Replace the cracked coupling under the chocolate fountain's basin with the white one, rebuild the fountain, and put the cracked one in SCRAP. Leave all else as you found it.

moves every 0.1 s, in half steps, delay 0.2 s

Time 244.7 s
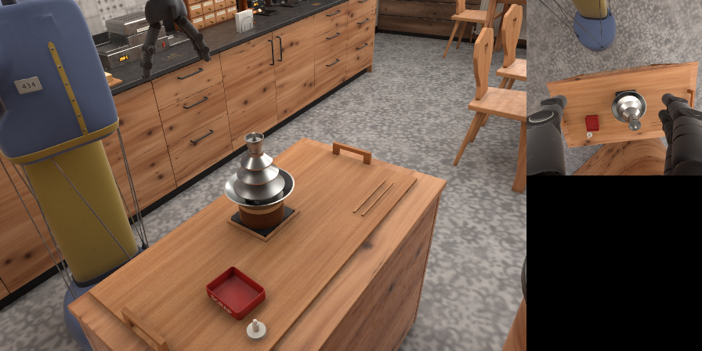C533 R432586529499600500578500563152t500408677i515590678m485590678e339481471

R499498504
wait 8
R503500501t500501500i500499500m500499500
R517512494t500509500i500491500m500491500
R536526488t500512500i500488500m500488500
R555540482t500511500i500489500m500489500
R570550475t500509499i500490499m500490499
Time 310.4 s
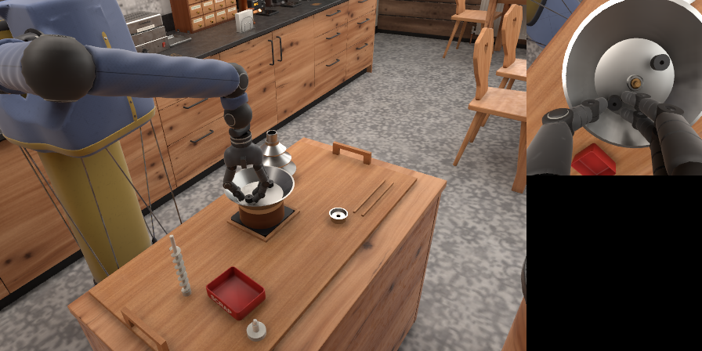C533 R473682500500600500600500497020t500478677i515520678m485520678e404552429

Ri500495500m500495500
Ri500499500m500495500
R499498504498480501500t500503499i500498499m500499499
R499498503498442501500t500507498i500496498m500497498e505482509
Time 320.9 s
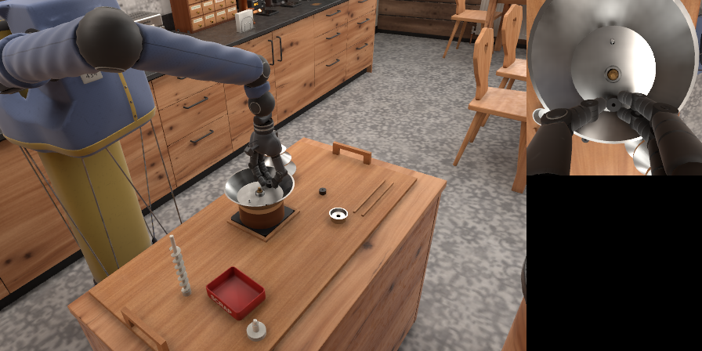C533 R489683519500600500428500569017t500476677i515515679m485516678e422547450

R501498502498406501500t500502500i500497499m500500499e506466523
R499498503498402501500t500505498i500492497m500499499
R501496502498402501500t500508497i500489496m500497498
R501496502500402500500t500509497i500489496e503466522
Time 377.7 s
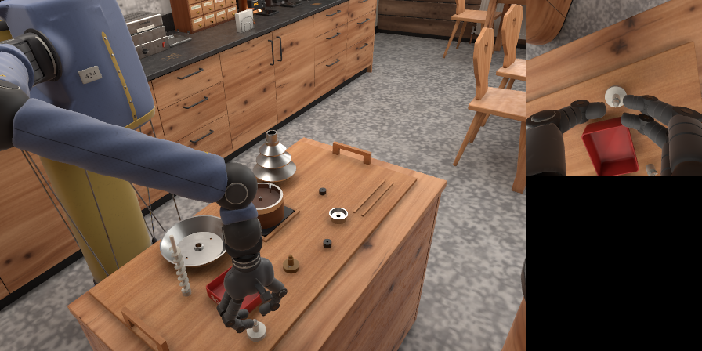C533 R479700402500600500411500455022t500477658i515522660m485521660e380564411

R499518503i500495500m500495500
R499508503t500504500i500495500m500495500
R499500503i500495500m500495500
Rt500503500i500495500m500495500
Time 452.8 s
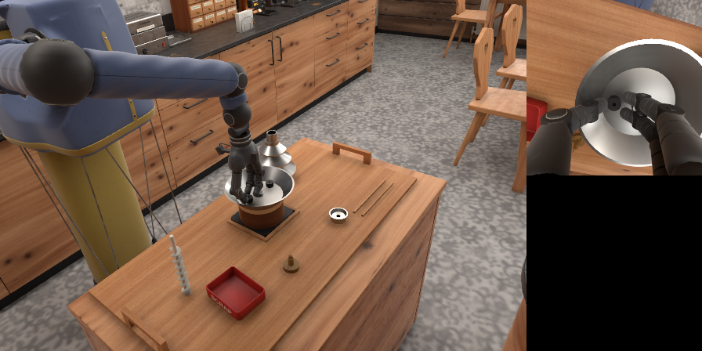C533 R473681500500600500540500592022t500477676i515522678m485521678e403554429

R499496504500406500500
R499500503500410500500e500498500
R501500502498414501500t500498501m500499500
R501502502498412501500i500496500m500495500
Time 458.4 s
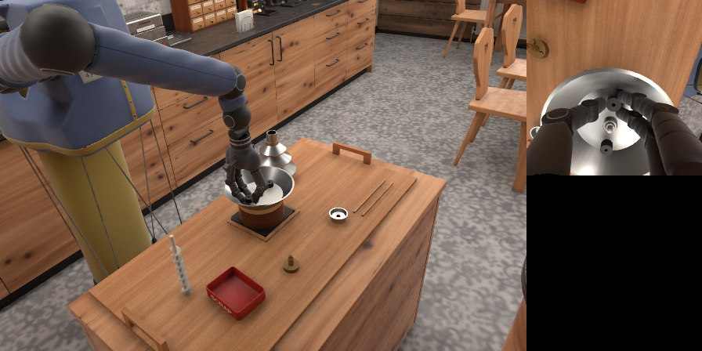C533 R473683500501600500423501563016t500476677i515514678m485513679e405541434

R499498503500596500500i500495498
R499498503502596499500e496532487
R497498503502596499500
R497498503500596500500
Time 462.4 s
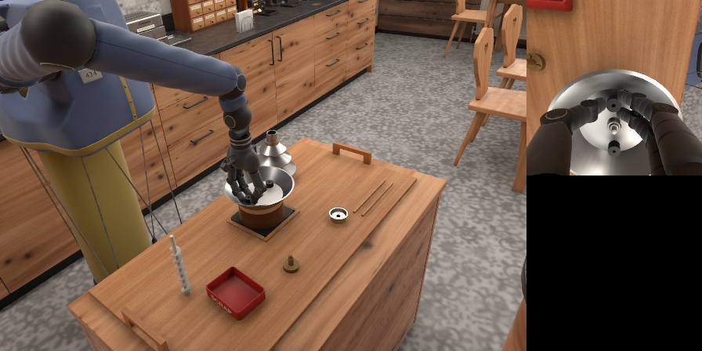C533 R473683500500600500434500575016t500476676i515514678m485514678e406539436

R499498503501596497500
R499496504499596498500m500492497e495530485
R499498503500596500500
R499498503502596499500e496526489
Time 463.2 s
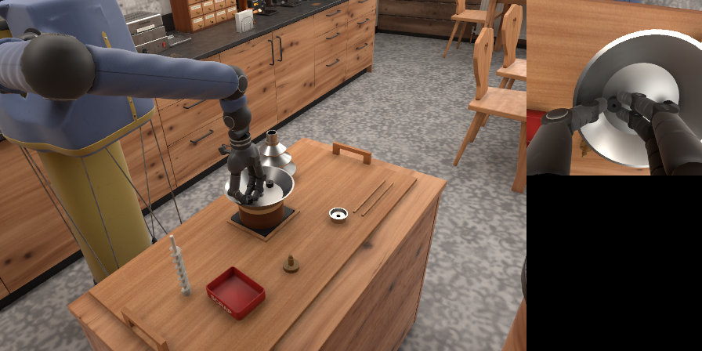C533 R473683500501600500568500573014t500478676i515514677m485514678e404552430

R499498503502596499500e497530492
R499498503502596499500
R497498503500594500500e497526492
R497498503500562500500
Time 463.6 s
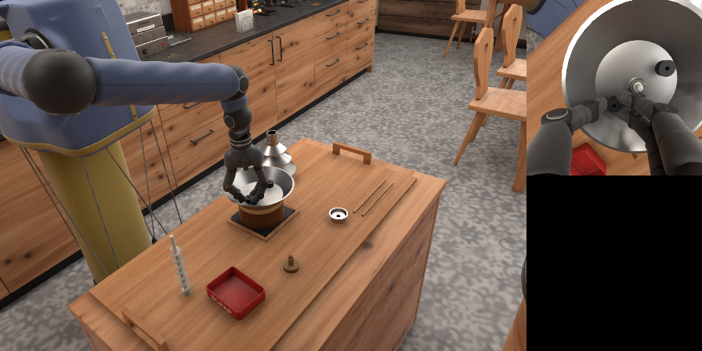C533 R473683500501600500600500508014t500478676i515514677m485514678e403558428

R499498504500524500500
hold
hold
R499496503t500505498m500493497
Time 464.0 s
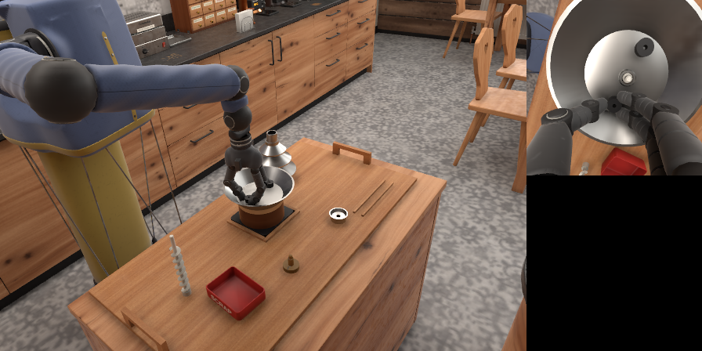C533 R473683500500600500596500471014t500478676i515514677m485514678e403561427

R499494503500492500500t500502499i500498499m500497499
R499494503500458500500t500499500i500501500m500501500
R499492503498424501500t500498500i500502500m500502500e502478506
R499490504498408501500t500497500i500503500m500503500e503470508
R499490504498404501500e503474508
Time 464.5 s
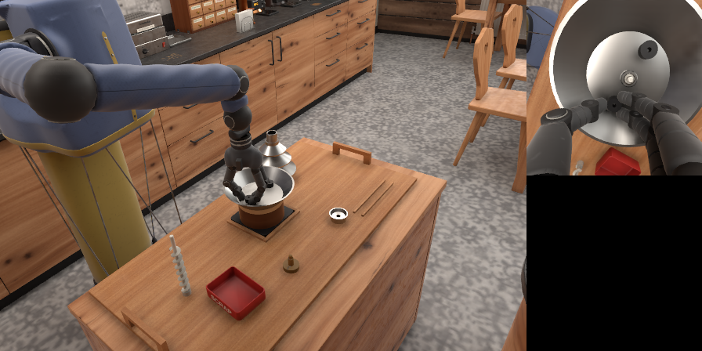C533 R473683500500600500599500485015t500477676i515515678m485514678e403560427

R499494503498404501500t500499500m500502500e503478508
R501496502500404500500t500502500
R499498503500404500500t500504500e503478509
R499498503498404501500t500502500i500504500m500505500
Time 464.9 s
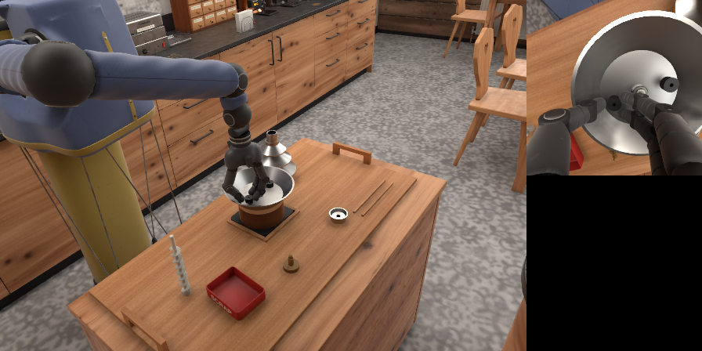C533 R473682500500600499585500553021t500474676i515518678m485517678e404554429

R499496503498404501500
R499498503498404501500e504476511
R501496502498404501500
R501496502500404500500e504476513
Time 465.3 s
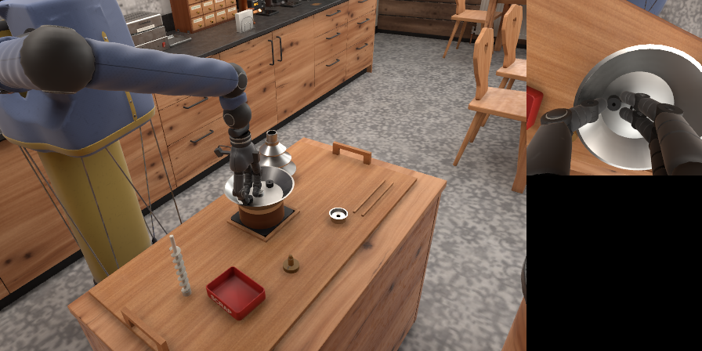C533 R473682500500600500527500596021t500477676i515520678m485521678e404548431

R499500503500404500500
R499500503498404501500t500504501i500496501m500494500
R499502503498404501500e508476516
R501502504500410500500t500499500i500495500
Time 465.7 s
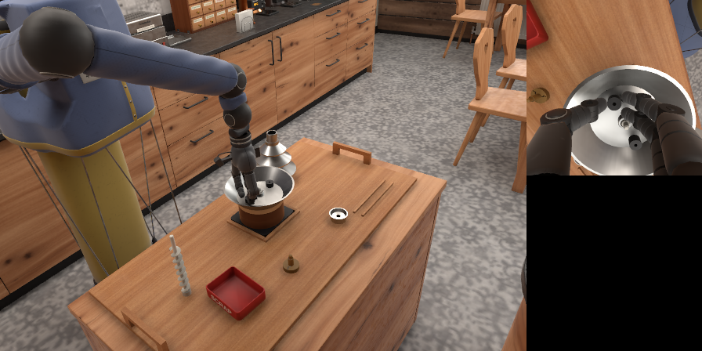C533 R473682500500600500455500589023t500477676i515522678m485523678e405542434

R499502504500442500500i500494500m500494500
R497502503500478500500i500494500m500494500
R499500503t500499500i500494500m500494500
R499498503500506500500t500501500i500498499m500498499
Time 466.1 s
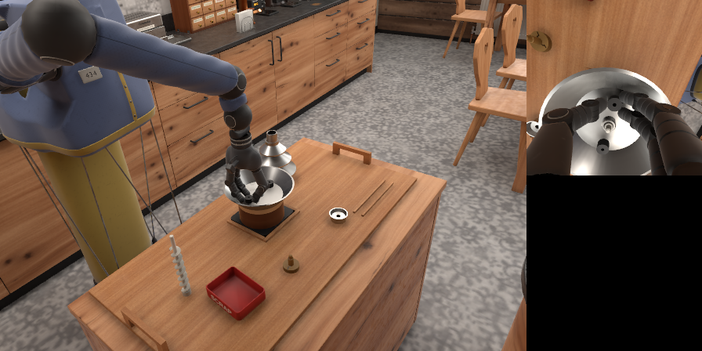C533 R473683500500600500412500547018t500477677i515517678m485517678e406537437

R501498502500538500500t500505499i500497498m500497498e501512496
R501500502500574500500t500509497i500495497m500495497
R501500502500592500500t500509497i500494497m500493497
R499498503500596500500e494532483
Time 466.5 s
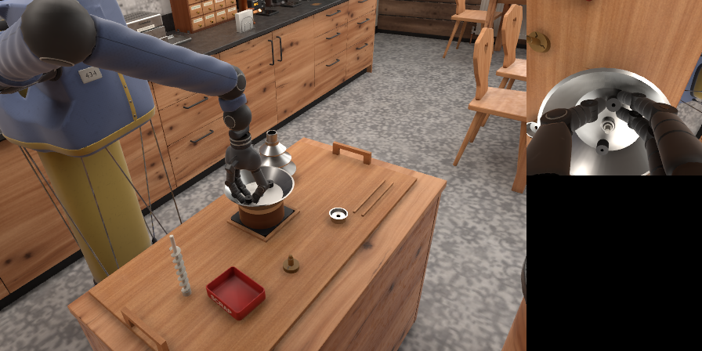C533 R473683500500600500417500556016t500476677i515514678m485514679e406538436

R499498503499596498500i500494498
R499498503500596500500e494532483
R499496503502596499500
R499498503500596500500e495530485
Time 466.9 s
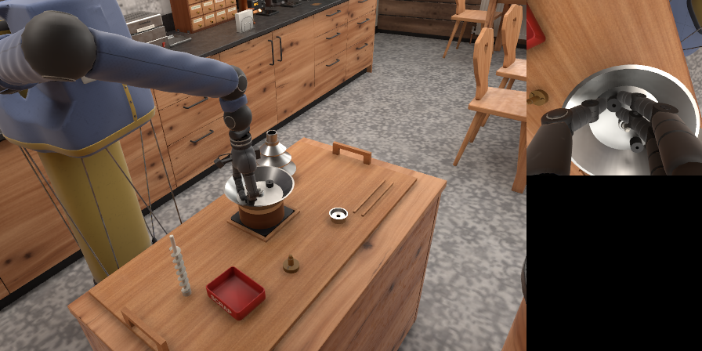C533 R473683500500600500474500597014t500478676i515514678m485513678e405545433

R499498503500596500500
R499498503500596500500e496528489
R499498503502596499500
R499498503500596500500e496528489
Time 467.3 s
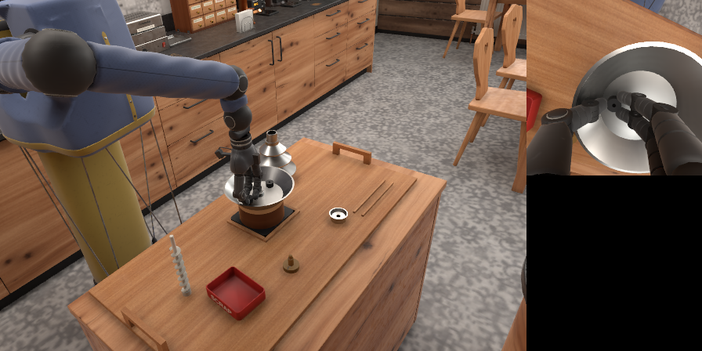C533 R473683500500600500545500589014t500478676i515514678m485513678e404551430

R497498503500598500500
R499498504500596500500e497528491
R499498504502596499500
R497498503500594500500t500507498m500494498e498524494
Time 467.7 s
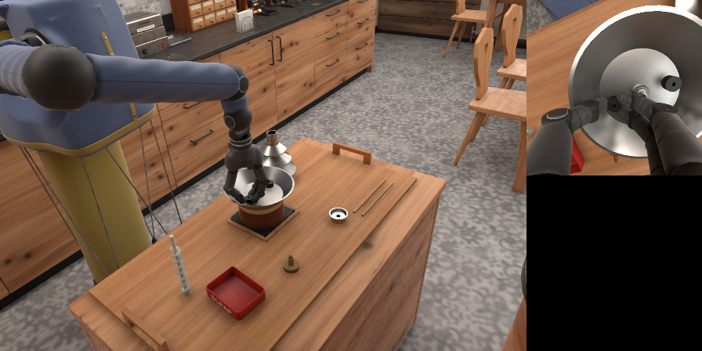C533 R473683500500600500594500535013t500478676i515514678m485514678e403557428

R497496503500562500500t500503499i500498499m500497499e499506498
Rt500499500i500501500m500501500e501486504
R499494504500472500500t500498500i500502500m500502500
R499492504500428500500t500496500i500503500m500503500e503478508
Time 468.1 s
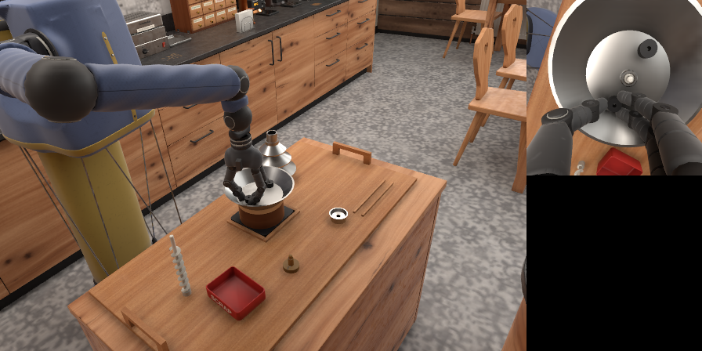C533 R473683500500600500596500473014t500478676i515514678m485514678e403560427

R499492503498408501500e503474508
R499492503498404501500t500499500e503476508
R501492502500404500500t500502500m500501499e500476506
R501496502500404500500t500504500e501474508
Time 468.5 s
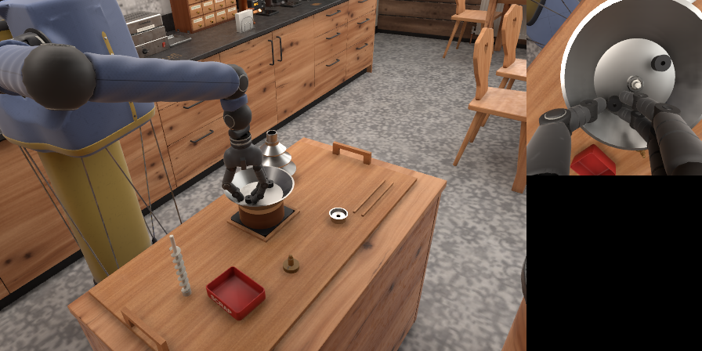C533 R473682500500600500599500516020t500475676i515517678m485517678e404555429

R499496503498404501500t500503500i500503500m500503500
R499498504498404501500t500501500i500504500m500505500
R501496502498404501500i500504500e503476509
R501496502500404500500
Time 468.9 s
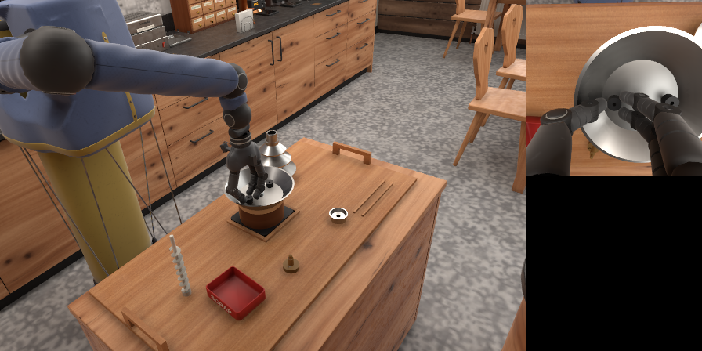C533 R473682500500600500562500578019t500477676i515518678m485518678e404548431

R499498504500404500500m500501500e504474513
R499500503498404501500
R499498503498404501500
R499500503500404500500t500499501i500495500m500496501e505478515
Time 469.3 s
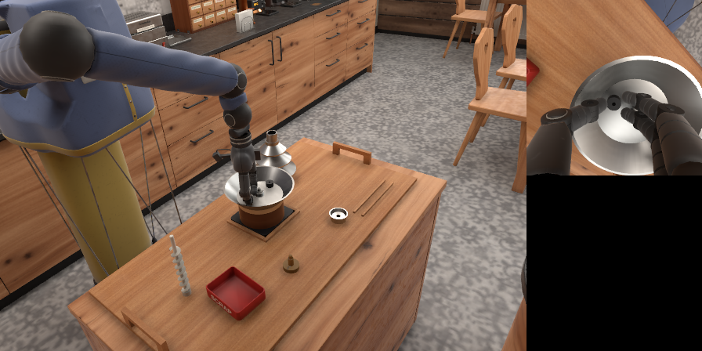C533 R473682500500600500494500600023t500477676i515522678m485523678e405542434

R501500502500404500500m500496500
R499502503498406501500t500499500i500494500m500495500e508476518
R499502503497434499500i500494500m500494500
R499500504499474498500i500494500m500495500
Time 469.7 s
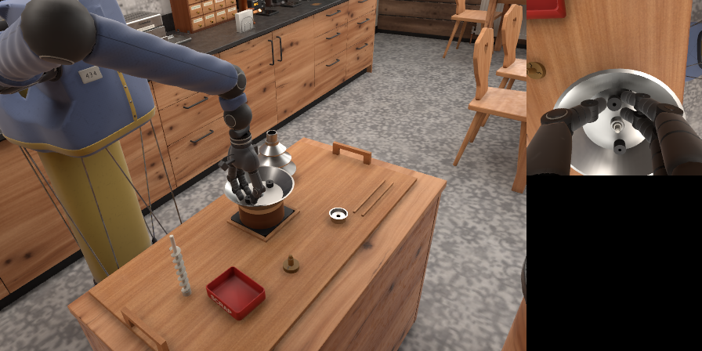C533 R473682500500600500428500570022t500476677i515519678m485520678e406536437

R499500503i500499500m500495500
Rm500494500
R501500502500530500500i500497499m500499500
R499500503500568500500t500503499i500494498m500497498e497526486
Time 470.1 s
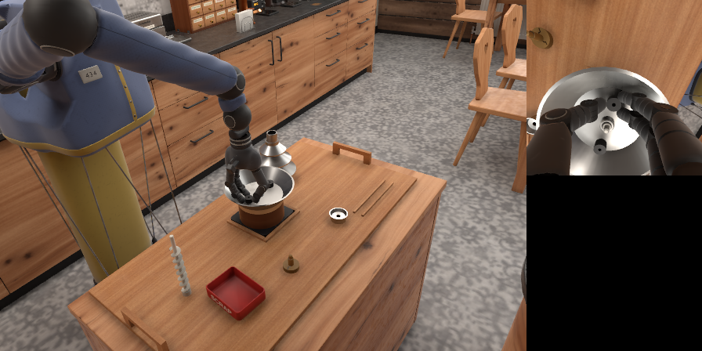C533 R473683500501600500411501546017t500475676i515515679m485515678e407534439

R499500503502590499500t500507498i500492497m500495497
R501498502502596499500t500509497i500492497m500493497e496534482
R501498502500596500500
R501496502500596500500
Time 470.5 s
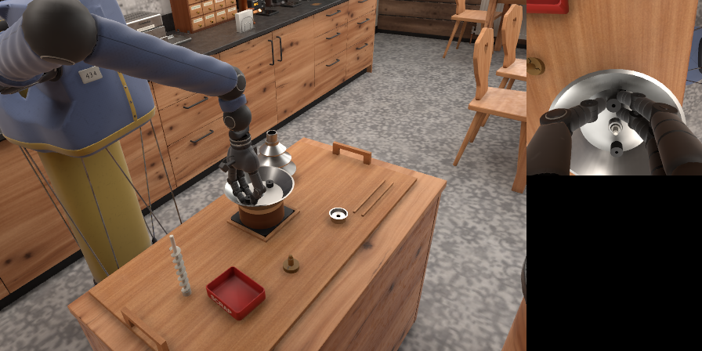C533 R473683500500600500438500579015t500476676i515513678m485514678e406538436

R499496503500596500500t500507498e494532483
R499498503502596499500
R499498503500596500500e495530485
R499496503500596500500
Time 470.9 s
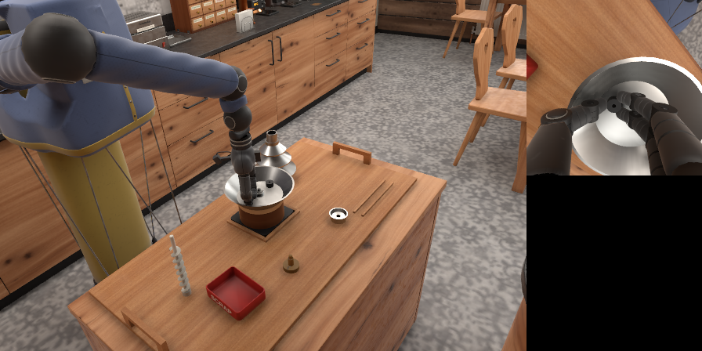C533 R473683500500600500507500600014t500477676i515513678m485514678e405545433

R499498503500596500500e496528489
R499498503500596500500
R499498503500596500500e496528489
R499498503502596499500
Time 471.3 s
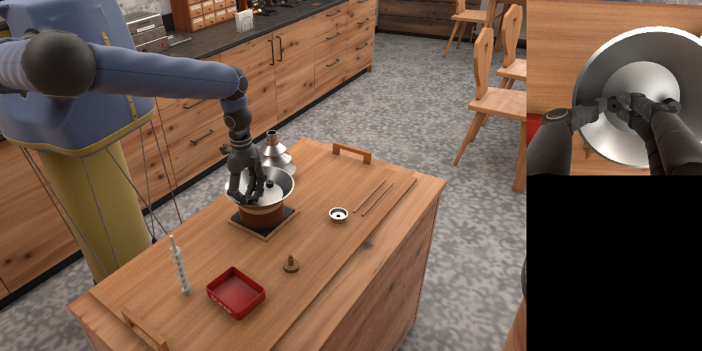C533 R473684500500600500572500569014t500478676i515513678m485514678e404551430

R499498503502596499500e494528487
R499496503500596500500
R497498503500570500500
R497498503500532500500
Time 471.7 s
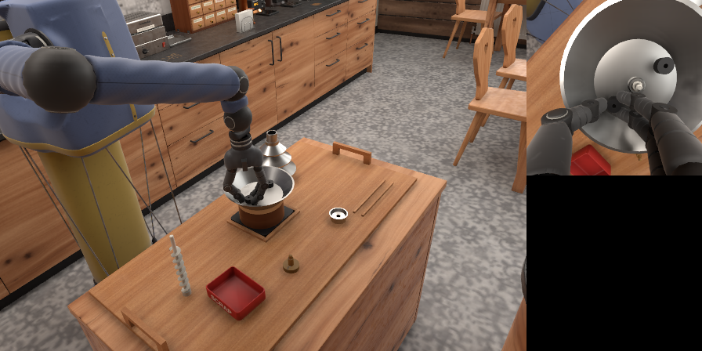C533 R473683500500600500600500503014t500478676i515513678m485514678e403557428

hold
hold
R499496503t500504498i500495498m500495498
R499494503500492500500t500501500i500499500m500499500
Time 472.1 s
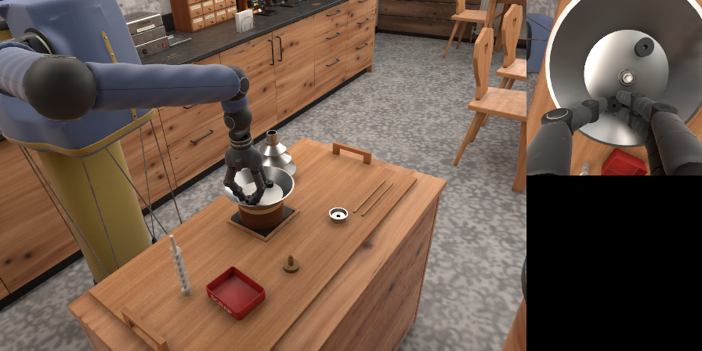C533 R473684500500600500596500471013t500478676i515513678m485514678e403560427

R499492503498458501500t500499500i500501500m500501500e501484504
R499492503498422501500t500498500i500502500m500502500e503474508
R499490504498406501500t500497500i500503500m500504500e503472508
R499492504500404500500t500497500i500502499e503474509
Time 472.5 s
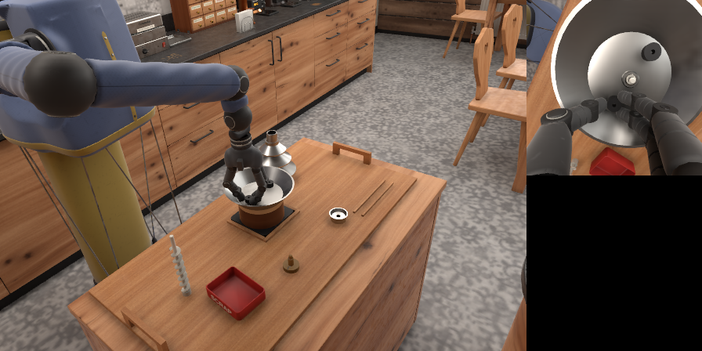C533 R473683499500600500600500492016t500477676i515516679m485515678e403558427

R499494503500404500500t500499500e500474506
R499496503498404501500t500502500i500504500m500505500
R501496502498404501500t500503500i500505500
R501498504498404501500e503476509
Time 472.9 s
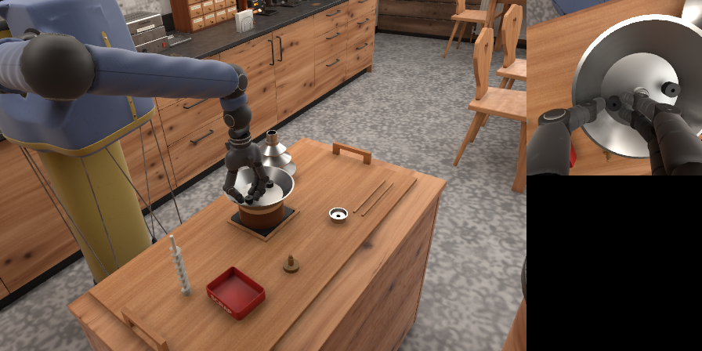C533 R473682500500600500579500561021t500474676i515518678m485518678e404552429

R499498503500404500500
R499496503500404500500e501474510
R499496503498404501500
R501498502498404501500e508474516
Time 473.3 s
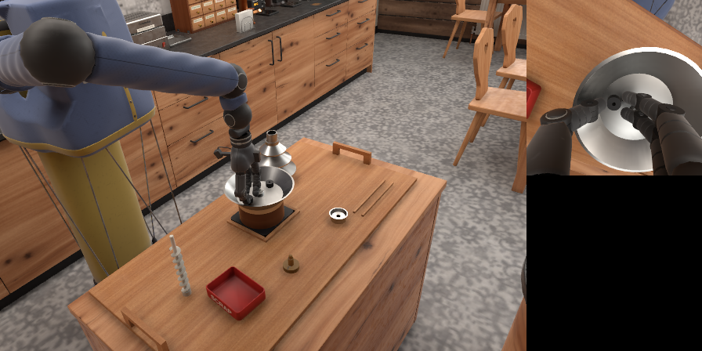C533 R473682500500600500518500598024t500476676i515522678m485522678e405546432

R499500504498404501500
R499500503500404500500t500500501i500495500m500494500e505476515
R499500503500404500500
R499502503500410500500i500495500m500494500
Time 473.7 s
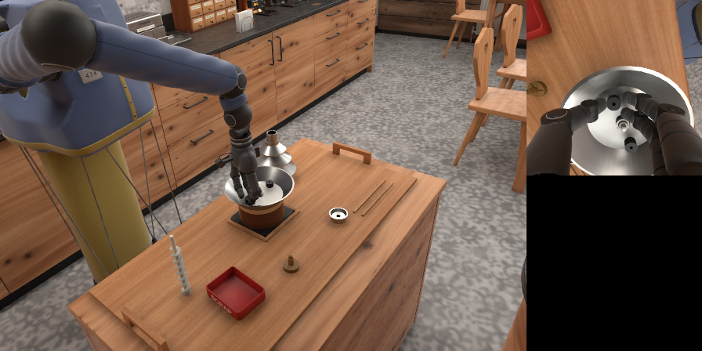C533 R473682500500600500447500585024t500476676i515522678m485522678e406540436

R499502503497442499500i500495500m500494500
R501500502499478498500i500495500m500494500
R499500503500496500500i500495500m500494500
R499500503500506500500t500504499i500498499m500498499
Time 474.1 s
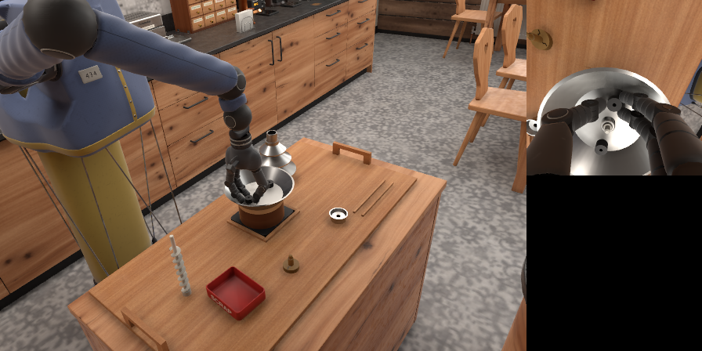C533 R473683500501600499411501546018t500476677i515517678m485516679e407535439

R501500502500538500500t500508497i500497498m500496497e501512496
R501500502500574500500t500511496i500495497m500494496
R501498502500592500500m500493497e496532480
R499498503502596499500i500494498
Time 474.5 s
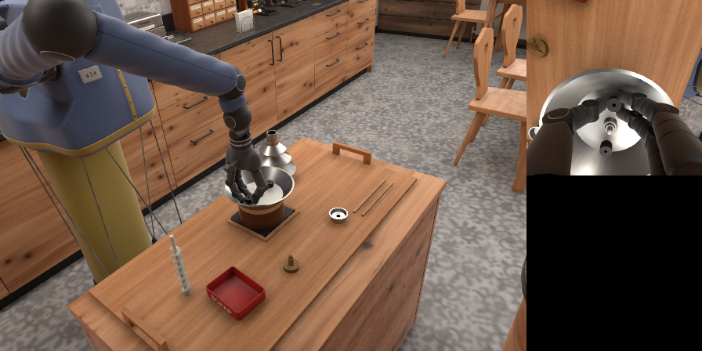C533 R473683500500600500421500562015t500478677i515515678m485514678e407536438

R499498503502598499500e494532483
R499498503500598500500
R499498504500596500500
R499498504500596500500e497532486
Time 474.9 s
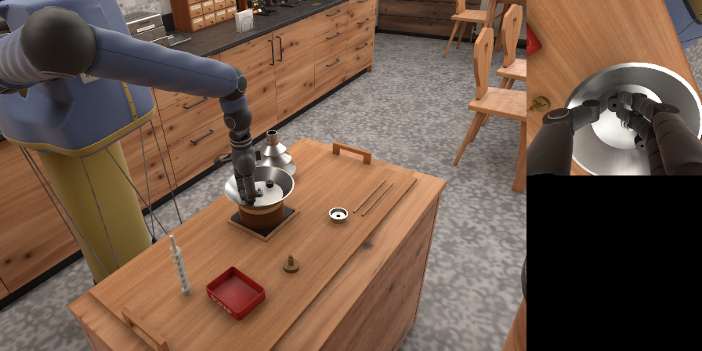C533 R473684500500600500483500599014t500479676i515515678m485514678e405542434

R499498503500596500500
R499498504500596500500e495530485
R499498504502596499500
R499498504502596499500e493530485
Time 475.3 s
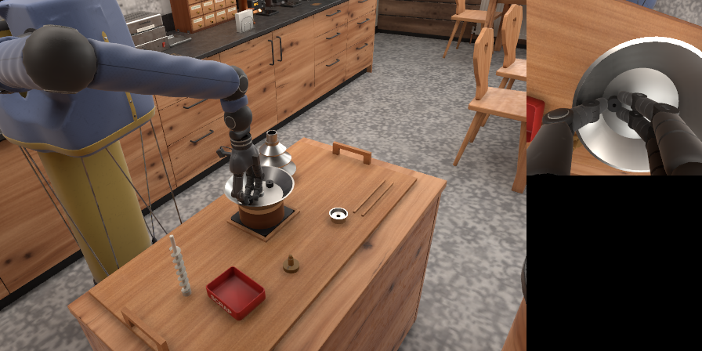C533 R473684500500600500554500584014t500478676i515515678m485514678e405549431

R499498503500596500500
R499498504500596500500e497528491
R499498504500596500500
R499498504500592500500t500507498m500494498e497530491
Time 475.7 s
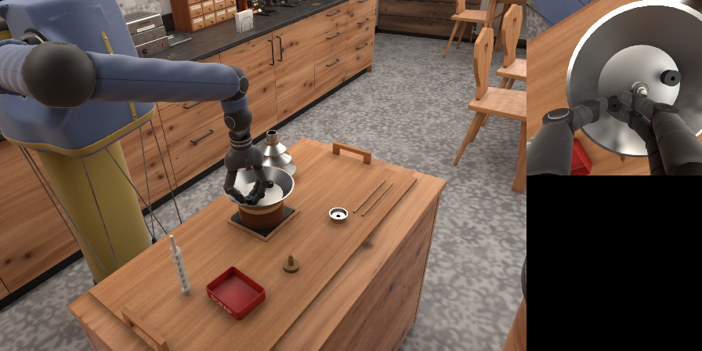C533 R473684500500600500597500526014t500479676i515515678m485514678e404555429

R499496504499562498500t500503499i500498499m500497499
R499494504499522498500t500499500i500501500m500501500
R499494504500472500500t500498500i500502500m500502500
R499492504500428500500t500497500i500503500m500503500e499478504
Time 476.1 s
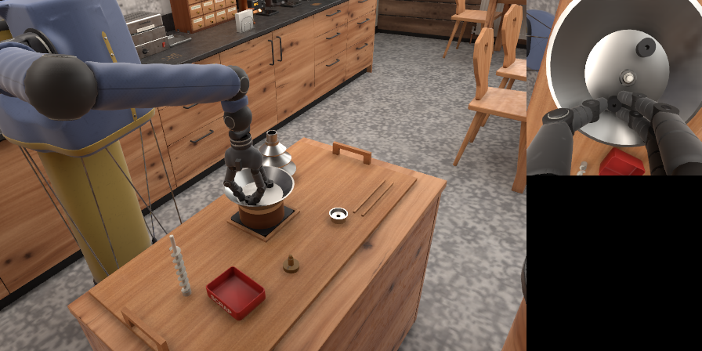C533 R473683500500600499596499472014t500478677i515515678m485515678e403560427

R499492503498408501500t500497500i500503500m500503500e503470509
R499492503498404501500e503474508
R501494502500404500500t500500499e500476506
R501496502500404500500t500502500i500503500m500504500
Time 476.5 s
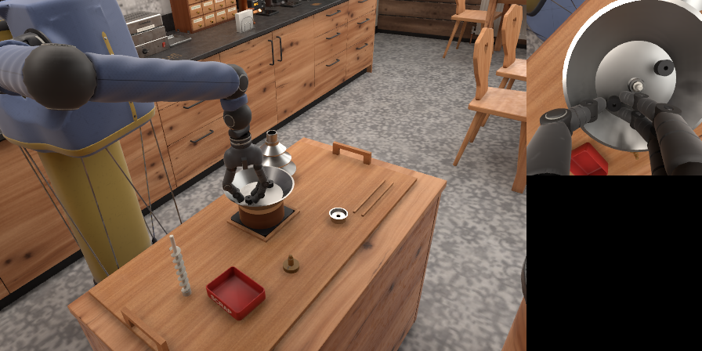C533 R473683500500600499597500525021t500475677i515518678m485518678e404555428

R499496503498404501500i500503500
R499496503498404501500i500503500e503474509
R499498503498404501500
R501496502498404501500e504474511
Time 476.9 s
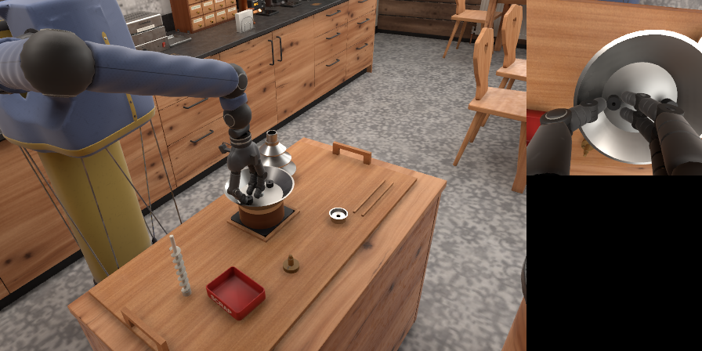C533 R473682500500600500555500583023t500476677i515521678m485521678e404550430

R499498503498404501500
R499498503498404501500e504474513
R499498503500404500500
R499500503500404500500t500504500i500496500m500495500e504476513
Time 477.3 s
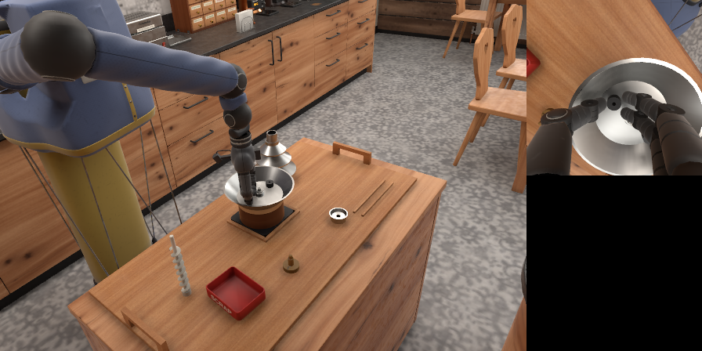C533 R473682500500600500485501599024t500476677i515522678m485522679e405544433

R499502503498404501500t500501500i500495500m500494500
R501504504498406501500m500494500
R499504504500434500500i500495500m500494500e506488513
R499500503500472500500i500495500m500494500
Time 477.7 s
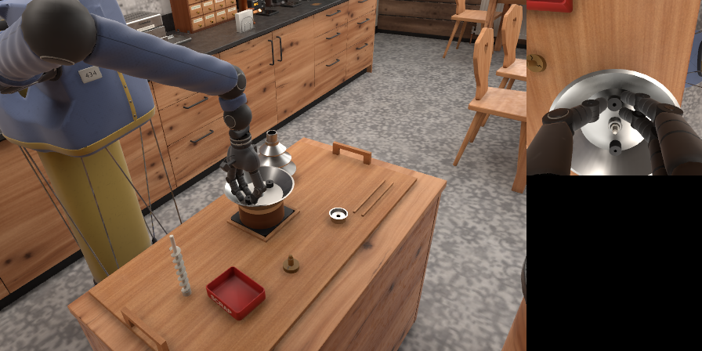C533 R473683500500600500422500563019t500477677i515519678m485518679e406537437

Ri500495500m500494500
Rt500502499i500499499m500498499
Rt500506498i500497498m500497498
R501498502500528500500t500509497i500495498m500495497
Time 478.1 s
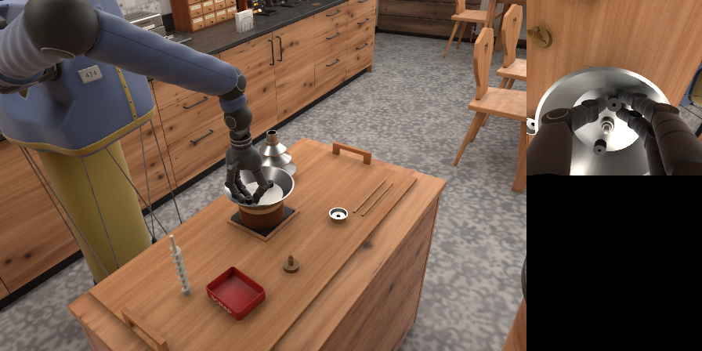C533 R473684500500600500411500545016t500476677i515516679m485513679e407535439

R499498503500562500500t500507498i500496499m500495498
R498498501499580498500i500495498m500495498e494530481
R499498503499586498500t500507498m500495498
R499496503500586500500t500508498i500494498m500494498e497530486
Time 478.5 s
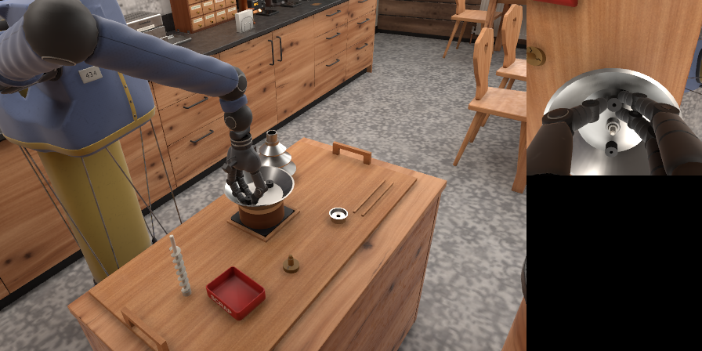C533 R473684500500600500429500570014t500478676i515516678m485513678e407538437

R499498503502586499500t500509497
R499498503502586499500e495528485
R497496503500586500500
R497498505500586500500m500493497
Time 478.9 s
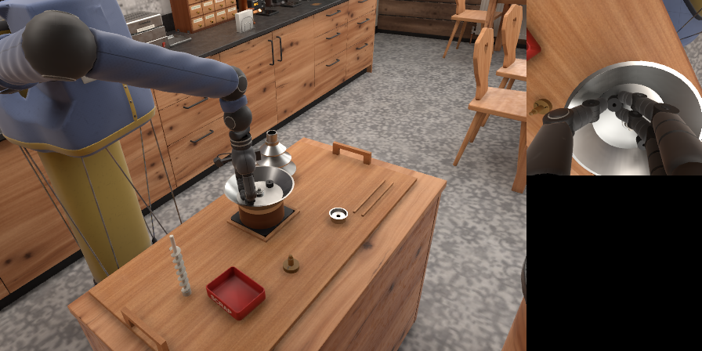C533 R473684500501600500487500599013t500478677i515515678m485513678e405544434

R499498504502586499500e496530487
R499496504502586499500
R499498503500586500500
R499498503500570500500e497522492
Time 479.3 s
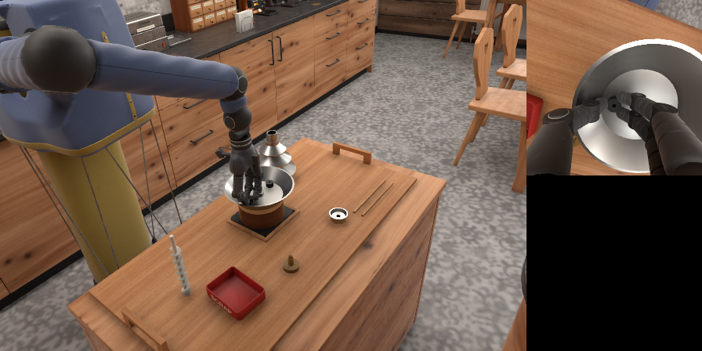C533 R473684500501600500550500587013t500478677i515513677m485514679e404549431

R501498504500546500500
R501498502500532500500i500499499m500490496
R501498502500528500500
R499498503500496500500
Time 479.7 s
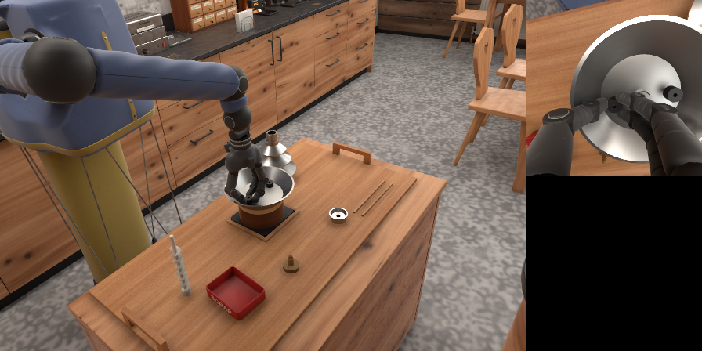C533 R473684500500600500583500556013t500479676i515512677m485515679e404553429

hold
hold
hold
hold
